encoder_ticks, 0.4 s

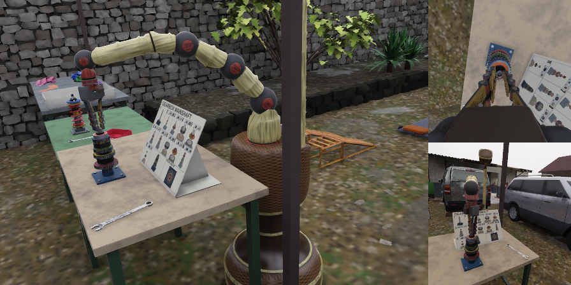R joints 15 39 11 49 0 82 55, 757 -199 243, -1 0 -100, -94 -33 1, 17. Torso joints 106. Base. Camera 985 1333 670, -42 -84 -35, -88 48 -7
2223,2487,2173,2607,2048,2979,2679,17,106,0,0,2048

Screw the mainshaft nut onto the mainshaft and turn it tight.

2223,2492,2171,2603,2049,2978,3254,0,106,0,0,2048
